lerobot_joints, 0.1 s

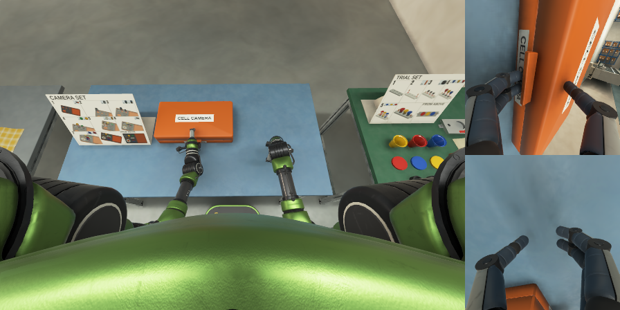R joints -7 -15 103 -18 -48 -152, 438 -205 72, 5 0 -100, -97 23 -5, 44, tips 0 -31 146, 12 30 146, -12 30 147. L joints -8 -12 75 -151 -31 -24, 540 209 64, 77 7 -64, 63 10 77, 65, tips 0 43 146, 12 -39 147, -12 -39 146. Torso joints 823. Base. Head 0 69. Camera 87 0 953, 36 0 -93, 0 -100 0
{"right_j1.pos": -6.7, "right_j2.pos": -15.1, "right_j3.pos": 102.7, "right_j4.pos": -17.8, "right_j5.pos": -47.9, "right_j6.pos": -152.4, "right_grip.pos": 35, "right_thumb_x.pos": 0.0, "right_thumb_y.pos": -31.2, "right_thumb_z.pos": 145.9, "right_index_x.pos": 11.5, "right_index_y.pos": 29.6, "right_index_z.pos": 146.4, "right_middle_x.pos": -11.5, "right_middle_y.pos": 30.3, "right_middle_z.pos": 146.8, "left_j1.pos": -7.9, "left_j2.pos": -12.0, "left_j3.pos": 74.9, "left_j4.pos": -150.8, "left_j5.pos": -31.0, "left_j6.pos": -23.9, "left_grip.pos": 52, "left_thumb_x.pos": 0.0, "left_thumb_y.pos": 42.7, "left_thumb_z.pos": 145.5, "left_index_x.pos": 11.5, "left_index_y.pos": -39.5, "left_index_z.pos": 146.6, "left_middle_x.pos": -11.5, "left_middle_y.pos": -39.3, "left_middle_z.pos": 146.3, "t1.pos": 823.4, "forward.pos": 0.0, "left.pos": 0.0, "turn_left.pos": 0.0, "pan.pos": 0.0, "tilt.pos": 68.7}

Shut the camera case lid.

{"right_j1.pos": -6.7, "right_j2.pos": -15.2, "right_j3.pos": 103.2, "right_j4.pos": -17.7, "right_j5.pos": -48.2, "right_j6.pos": -152.5, "right_grip.pos": 40, "right_thumb_x.pos": 0.0, "right_thumb_y.pos": -34.1, "right_thumb_z.pos": 145.9, "right_index_x.pos": 11.5, "right_index_y.pos": 32.5, "right_index_z.pos": 146.4, "right_middle_x.pos": -11.5, "right_middle_y.pos": 33.2, "right_middle_z.pos": 146.8, "left_j1.pos": -7.9, "left_j2.pos": -12.4, "left_j3.pos": 75.8, "left_j4.pos": -150.0, "left_j5.pos": -30.0, "left_j6.pos": -24.7, "left_grip.pos": 54, "left_thumb_x.pos": 0.0, "left_thumb_y.pos": 42.8, "left_thumb_z.pos": 145.6, "left_index_x.pos": 11.5, "left_index_y.pos": -43.7, "left_index_z.pos": 146.6, "left_middle_x.pos": -11.5, "left_middle_y.pos": -43.5, "left_middle_z.pos": 146.3, "t1.pos": 823.2, "forward.pos": 0.0, "left.pos": 0.2, "turn_left.pos": 0.0, "pan.pos": 0.0, "tilt.pos": 68.6}
